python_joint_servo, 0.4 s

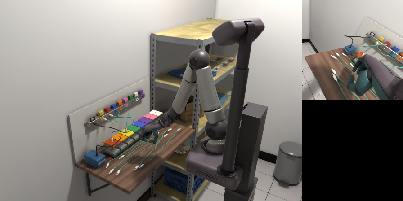R joints 8 22 0 136 -66 -36 40, 428 76 997, 8 24 -97, 88 43 18, 5, tips 18 31 104, 19 59 105, 6 43 73, -10 40 65, -21 39 58. Torso joints 760. Base. Camera -328 1153 1854, 51 -76 -41, -83 -56 0
arm.servo_j([0.147, 0.383, 0.004, 2.381, -1.144, -0.627, 0.705])
arm.gripper.move(0.005)
arm.move_thumb(0.018, 0.031, 0.104)
arm.move_index(0.019, 0.059, 0.105)
arm.move_middle(0.006, 0.043, 0.073)
arm.move_ring(-0.010, 0.040, 0.065)
arm.move_little(-0.021, 0.039, 0.058)
torso.move(0.760)
base.move(0.000, 0.000, 0.000)

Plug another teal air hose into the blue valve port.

arm.servo_j([0.042, 0.666, 0.045, 2.341, -0.683, -0.689, 0.639])
arm.gripper.move(0.011)
arm.move_thumb(0.017, 0.028, 0.106)
arm.move_index(0.018, 0.066, 0.108)
arm.move_middle(0.006, 0.044, 0.074)
arm.move_ring(-0.011, 0.040, 0.066)
